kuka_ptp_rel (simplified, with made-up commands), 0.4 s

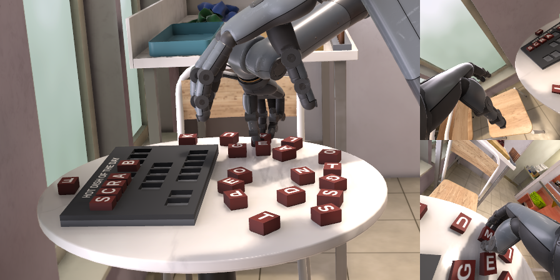R joints 2 75 -33 112 45 -101 151, 385 -502 25, -1 0 -100, -45 -89 1, 33, tips 17 20 124, 26 70 125, 6 70 125, -13 40 67. L joints 9 -2 -33 139 -19 -115 23, 426 100 236, 0 0 -100, -100 0 0, 96, tips 17 13 122, 29 -106 123, 6 -107 125, -18 -107 121. Torso joints 603. Base. Camera 468 872 419, 2 -96 -28, -100 0 -6

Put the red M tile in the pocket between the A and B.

R: PTP_REL {A1 2.78, A2 3.21, A3 -0.12, A4 4.88, A5 0.02, A6 -0.71, A7 -5.22}
R: GRIP(16.4)
R: SET_thumb({thumb_x 1.7, thumb_y 13.9, thumb_z -2.9})
R: SET_index({index_x 0.8, index_y -1.5, index_z -1.5})
R: SET_middle({middle_x 0.0, middle_y -0.8, middle_z -1.8})
R: SET_ring({ring_x 0.0, ring_y 0.0, ring_z -3.1})
L: PTP_REL {A1 0.03, A2 -0.02, A3 0.10, A4 -0.04, A5 0.06, A6 0.01, A7 -0.04}
